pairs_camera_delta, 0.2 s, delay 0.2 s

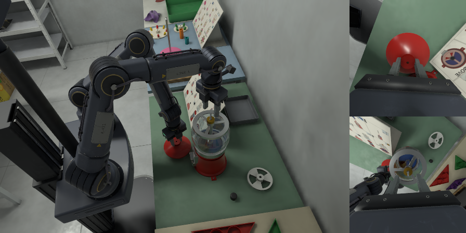R 137 -27 883, 10 65 75, 63 54 -56, 46. L 9 125 1183, 11 65 75, 81 -50 31, 37. Base. Camera 1050, -10 -65 -75

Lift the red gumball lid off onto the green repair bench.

R: position x=+0 y=+4 z=+2 rotation rx=-0.4 ry=-2.3 rz=-2.6 | L: position x=+0 y=+2 z=+3 grip=-36 | base forward=+0 left=+0 turn_left=+0.0
